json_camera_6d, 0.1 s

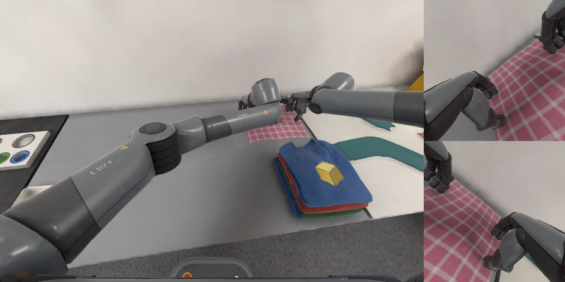R 353 -119 737, 1 64 77, -14 -76 63, 48, tips 17 14 123, 26 79 124, 6 79 125, -16 80 121. L 163 -104 725, 0 63 78, 13 77 -63, 47, tips 17 -15 123, 26 -79 124, 6 -79 124, -16 -80 121. Base. Head 0 50. Camera 1292, 0 -64 -77
{"right": {"position": [0.353, -0.119, 0.737], "rotation": [-0.991, 0.112, -0.079, -0.137, -0.764, 0.631], "gripper": 0.048, "thumb": [0.017, 0.014, 0.123], "index": [0.026, 0.079, 0.124], "middle": [0.006, 0.079, 0.125], "ring": [-0.016, 0.080, 0.121]}, "left": {"position": [0.163, -0.104, 0.725], "rotation": [0.992, -0.097, 0.082, 0.127, 0.769, -0.627], "gripper": 0.047, "thumb": [0.017, -0.015, 0.123], "index": [0.026, -0.079, 0.124], "middle": [0.006, -0.079, 0.124], "ring": [-0.016, -0.080, 0.121]}, "base": [0.000, 0.000, 0.000], "head": [0.001, 0.873]}

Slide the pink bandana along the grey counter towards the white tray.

{"right": {"position": [0.352, -0.113, 0.745], "rotation": [-0.991, 0.112, -0.080, -0.137, -0.765, 0.630], "gripper": 0.048, "thumb": [0.017, 0.015, 0.123], "index": [0.027, 0.079, 0.124], "middle": [0.006, 0.078, 0.125], "ring": [-0.016, 0.080, 0.121]}, "left": {"position": [0.162, -0.098, 0.735], "rotation": [0.992, -0.097, 0.082, 0.127, 0.770, -0.626], "gripper": 0.048, "thumb": [0.017, -0.015, 0.124], "index": [0.026, -0.079, 0.125], "middle": [0.006, -0.078, 0.125], "ring": [-0.016, -0.080, 0.121]}, "base": [0.000, 0.000, 0.000], "head": [0.001, 0.871]}
